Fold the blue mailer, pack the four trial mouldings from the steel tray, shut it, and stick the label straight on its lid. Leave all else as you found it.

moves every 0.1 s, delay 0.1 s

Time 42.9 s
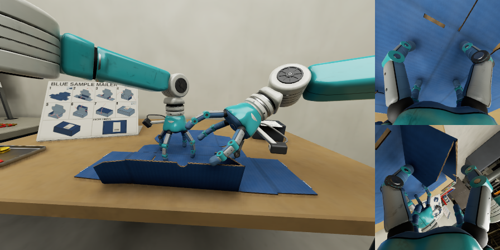C515 R508529315423562486439421489112t500437623i563500623m500563624r437500624e613489285 L489549349501600500410501543106t500560623i559500623m500440624r439500623e439482298 E500514

R492501485500489500500
R496501490500493500500 Lm500501500
R499500496500498500500
R502499505499505500500 Lr505500501
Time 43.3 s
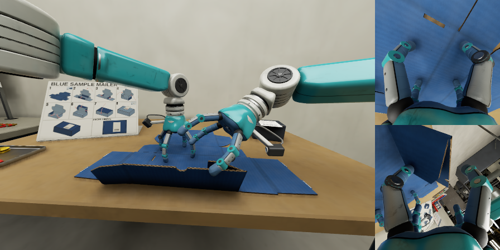C515 R507529311424562480440421484112t500437623i563500623m500563624r437500624e610491286 L489549349501600500410501543106t500560623i560500623m500440623r439500623e439482298 E500514

R506498513499510500500e507493497
R511498518500513500500e512490494 Lr506500501
R517497519500515500500 Lm500501500
R522497517500516500500
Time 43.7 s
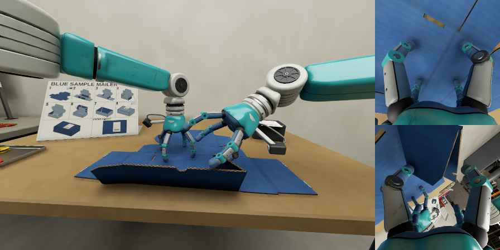C515 R511529318422562494438421496112t500437623i563500623m500563624r437500624e615488284 L489549349500600500410501543106t500560623i560500623m500440623r440500623e440482298 E500514

R526498512500514500500
R529499504500510500500
R531497498500506500500 Lr506500501
R535487497500503497500
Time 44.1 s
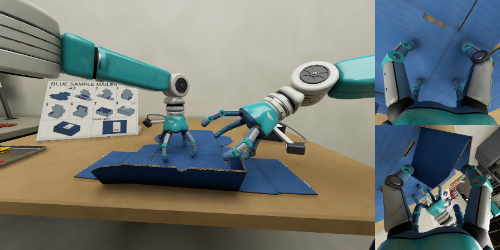C515 R523528321422562507439421505112t500437623i563500623m500563624r437500624e624485276 L489549349500600500410500543106t500560623i560500623m500440623r440500623e440482298 E500514

R537478500500501494500e517476483 Lr507500501
R530481504499500489500
R522490507498499484500
R517496510498499481500
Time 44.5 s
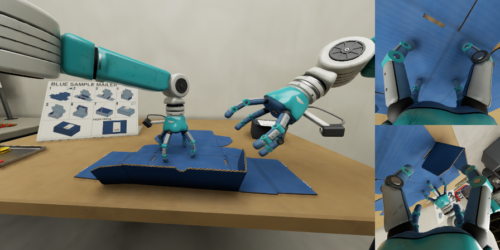C515 R537522322432573506427432507112t500437623i563500623m500563624r437500624e628475272 L489549349500600500410500543106t500560623i560500623m500440623r440500623e440482299 E500514

R514499510498500481500 Li492500502
R513500510498500481500
R512500509498500482500 Lm500502501
R507500506499500489500
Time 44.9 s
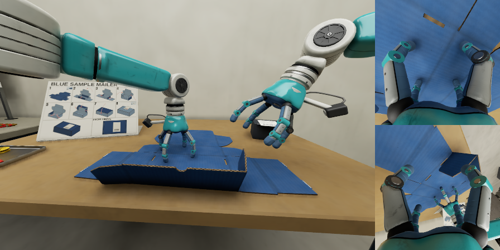C515 R544522326457590504410456509112t500437623i563500623m500563624r437500624e623468277 L489549349500600500410500543106t500560623i560500623m500440623r440500623e440482298 E500514

R503499502500500496500
R501499500
Lr507500501
hold
Rt500498500i505500499m500502500r494500499
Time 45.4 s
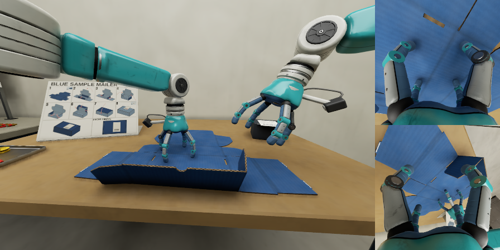C515 R544522327458591504410458508112t500437623i563500623m500563624r437500624e622468278 L489549349500600500410500543106t500560623i560500623m500440623r441500623e440482298 E500514

Rt500495500i515500496m500505500r485500496 Lm500502500
Rt500492500i526500491m500508500r475500491 Li492500501
Rt500492500i526500488m500508500r475500489
Rr482500490
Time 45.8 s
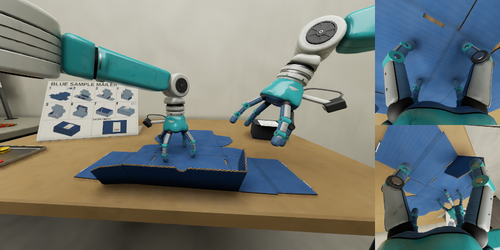C515 R544522327458591504410458508126t500428623i590500614m500572623r411500615e622468278 L489549349500600500410500543106t500560623i560500623m500440623r441500623e440482298 E500514

Ri508500494r490500493
Ri506500494r495500495
Rr497500497 Li491500501r506500501
R500499501t500504500i504500496m500496500r497500497
